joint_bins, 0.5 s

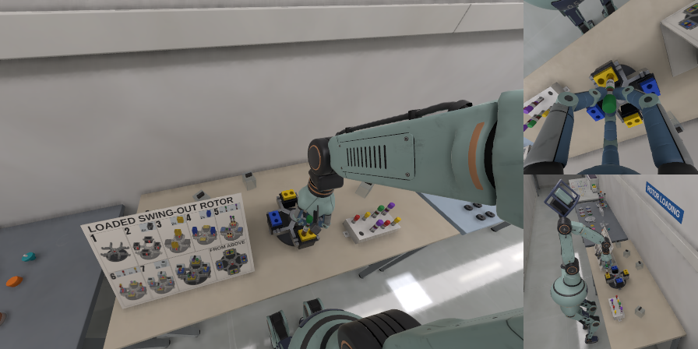R joints 3 -13 134 1 51 -34, 263 -16 208, -2 0 -100, 87 50 -2, 11, tips 0 -15 146, 11 6 146, -12 6 146. Torso joints 255. Base. Camera 51 188 683, 66 -18 -73, -27 -96 0

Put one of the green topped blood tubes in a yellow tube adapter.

128 146 141 128 98 128 0 128 128 128 128 128 128 128 128 128 128 128 128 128
